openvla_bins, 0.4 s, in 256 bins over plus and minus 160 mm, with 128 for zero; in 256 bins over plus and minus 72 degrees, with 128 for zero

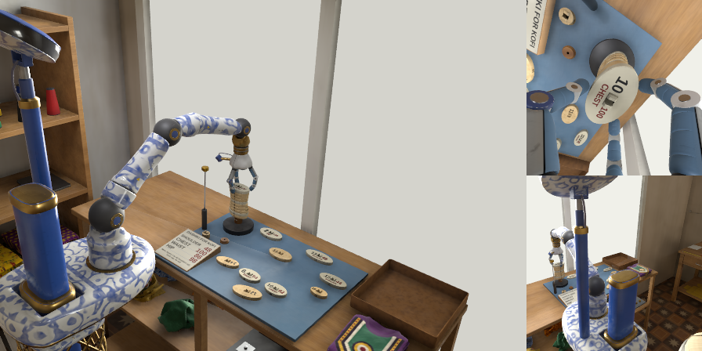R -91 43 2016, -3 90 43, 64 -32 70, 71, tips 0 -45 147, 38 21 147, -37 21 147. Base. Camera 1960, 4 -90 -43

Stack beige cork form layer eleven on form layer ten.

130 116 120 128 128 128 151 128 125 128 131 131 128 124 131 128 128 128 128
